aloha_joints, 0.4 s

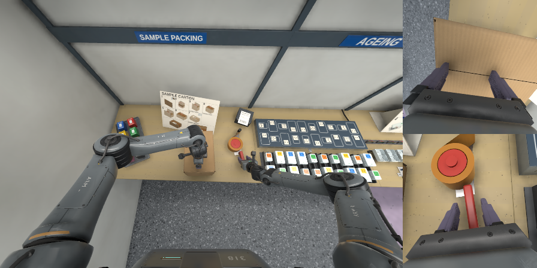R joints 46 44 -122 78 15 -29 -82, 431 -297 852, 57 8 -82, 15 -99 0, 50. L joints 63 11 -98 83 -73 -25 71, 396 16 1005, 0 0 -100, 100 2 0, 94. Torso joints 690. Base. Head 0 67. Camera 218 0 1799, 39 0 -92, 0 -100 0
[1.091, 0.201, -1.708, 1.448, -1.272, -0.436, 1.232, 1.00, 0.810, 0.761, -2.129, 1.361, 0.255, -0.505, -1.432, 0.54, 0.690, 0.000, 0.000, 0.000, 0.001, 1.170]

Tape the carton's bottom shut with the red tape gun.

[1.086, 0.202, -1.712, 1.443, -1.263, -0.438, 1.225, 1.00, 0.757, 0.651, -2.099, 1.152, 0.232, -0.420, -1.384, 0.05, 0.690, 0.000, 0.000, 0.000, 0.000, 1.169]
